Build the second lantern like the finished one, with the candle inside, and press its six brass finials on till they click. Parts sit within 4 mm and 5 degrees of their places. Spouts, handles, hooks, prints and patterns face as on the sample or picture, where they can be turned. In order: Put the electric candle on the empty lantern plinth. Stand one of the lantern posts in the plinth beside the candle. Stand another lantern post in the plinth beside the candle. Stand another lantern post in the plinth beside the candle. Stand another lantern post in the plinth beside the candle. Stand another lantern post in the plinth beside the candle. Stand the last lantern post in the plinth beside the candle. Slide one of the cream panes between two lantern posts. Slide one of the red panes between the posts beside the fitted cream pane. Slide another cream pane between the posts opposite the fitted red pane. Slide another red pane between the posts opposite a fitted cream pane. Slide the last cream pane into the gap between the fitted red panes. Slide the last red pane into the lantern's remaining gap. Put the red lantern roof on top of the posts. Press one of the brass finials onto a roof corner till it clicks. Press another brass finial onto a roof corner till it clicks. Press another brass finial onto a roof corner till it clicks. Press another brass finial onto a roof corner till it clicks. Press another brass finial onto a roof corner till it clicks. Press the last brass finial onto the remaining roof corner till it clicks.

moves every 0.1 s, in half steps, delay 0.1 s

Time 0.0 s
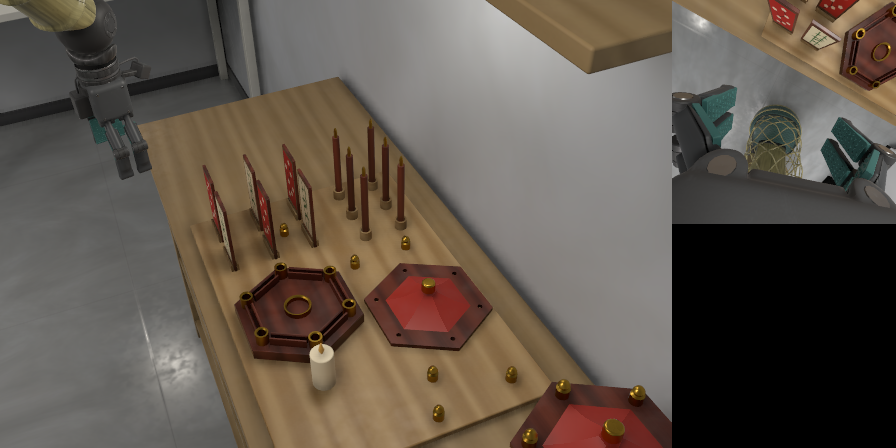C540 R404671499500600500554500416112e385532412

hold
B505500502
B518500506
B532500511
B542501514
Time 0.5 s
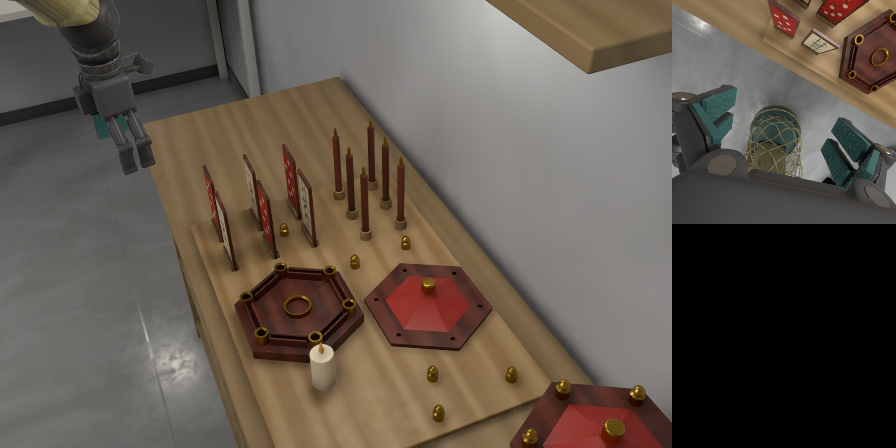C540 R408671505501600500556500417112e390532418

B544501516
B539500512
B526500508
hold
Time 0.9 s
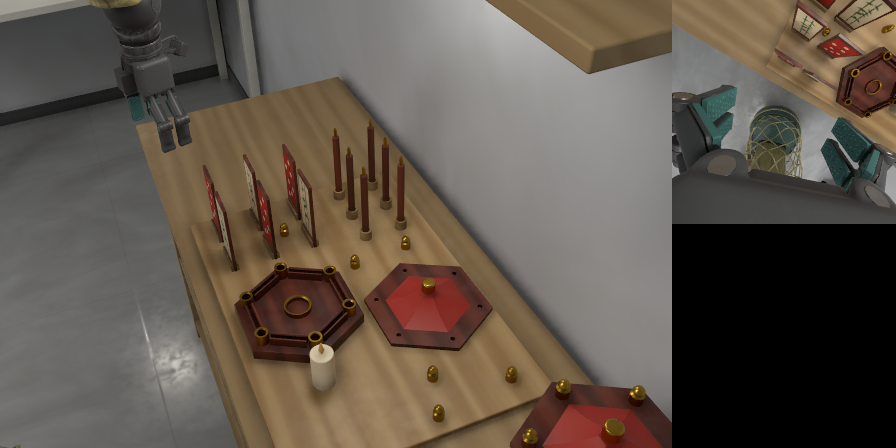C540 R419672519500600500559500419112e403532431

hold
hold
hold
hold
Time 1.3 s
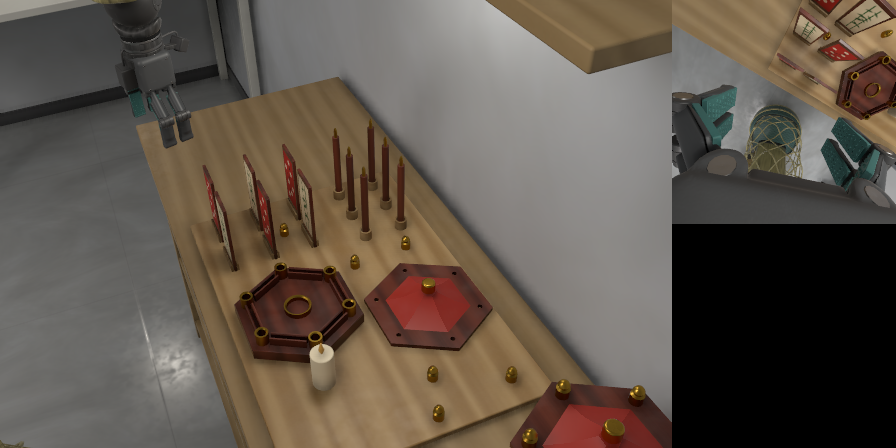C540 R418671519500600500559500419112e403532431

hold
hold
R500494496500498500500
R508492491500496500460
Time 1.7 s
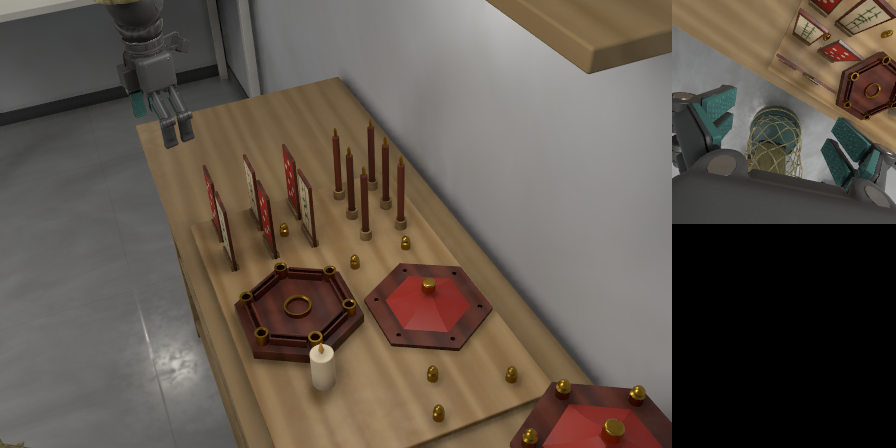C540 R418671519500600500559500419112e403532431

R520496475500490500460
R531504456500482500460
R546516439500474500468
R555524428500468500500
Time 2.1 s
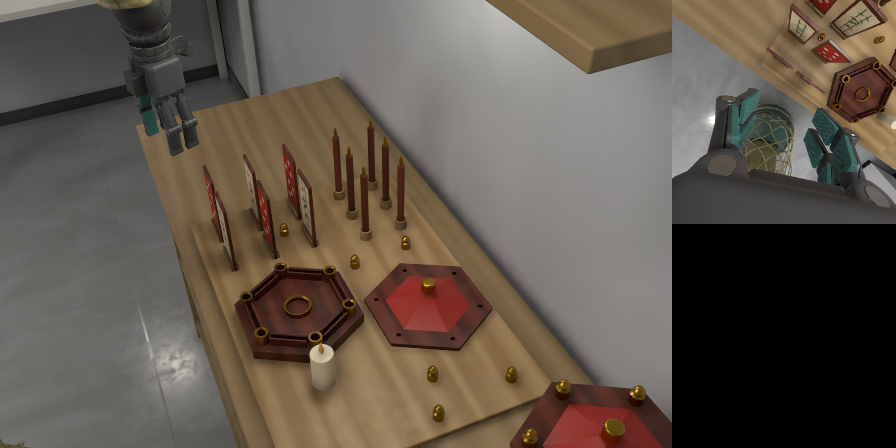C540 R425672510500600500569500428065e410532423

R559528421500464500500e567512435
R559530419500464500500e569516432
R560532420500466500500e563518435
R560532420498466499500e558520435
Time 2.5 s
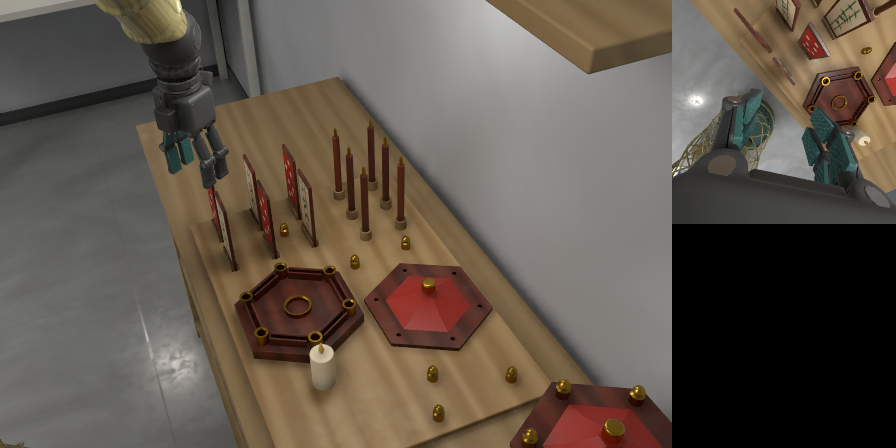C540 R438678493500600501586501449065e424535409

R559532421498464499500
R559532421500464500500
R559532419500466500500
R559532419498466499500
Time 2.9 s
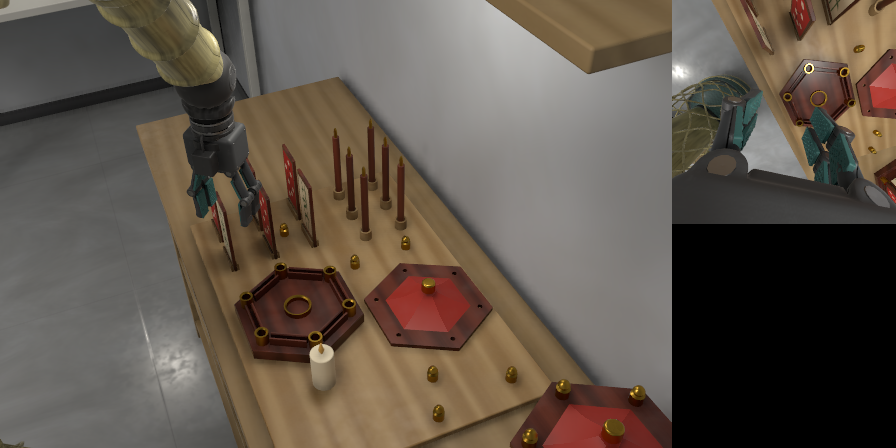C540 R451685475499600501596501474065e437541393

R560532420498464499500e546532425
R559532421498464499500e547538419
R560532420500466500500
R559532419500466500500
